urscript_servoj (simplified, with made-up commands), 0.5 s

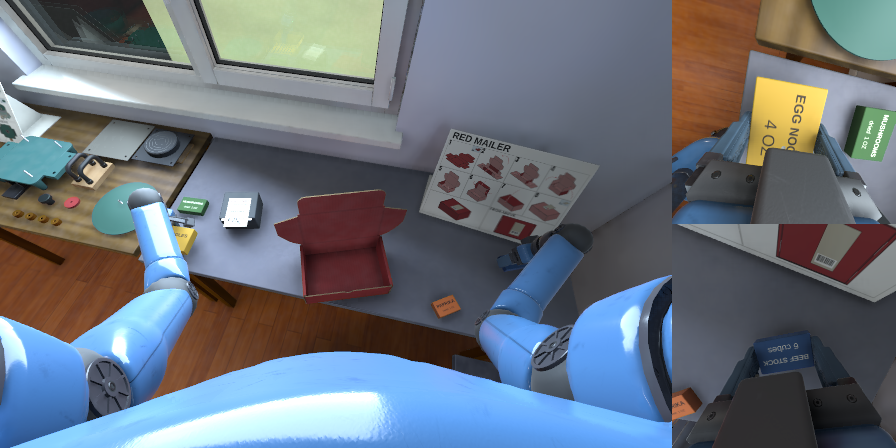R joints 50 18 76 8 -89 -56, 423 -569 57, 18 2 -98, 11 -99 0, 73. L joints 29 28 60 -11 -78 50, 547 526 57, 6 25 -97, 98 -22 0, 85. Torso joints 717. Base. Head -2 59. Camera 98 -3 867, 51 -2 -86, -4 -100 0
right: servoj([0.8671, 0.3211, 1.3297, 0.1456, -1.5489, -0.9766])
right: rq_move(56)
left: servoj([0.5103, 0.4918, 1.0505, -0.1991, -1.3691, 0.8669])
left: rq_move(24)
set_torso([0.717])
set_base([0.000, 0.000, 0.0000])
set_head([-0.0399, 1.0351])

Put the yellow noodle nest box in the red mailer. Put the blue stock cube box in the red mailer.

right: servoj([0.6991, 0.0987, 1.7104, 0.1579, -1.6560, -0.7740])
right: rq_move(62)
left: servoj([0.3799, 0.1667, 1.5923, -0.1775, -1.5535, 0.6987])
left: rq_move(30)
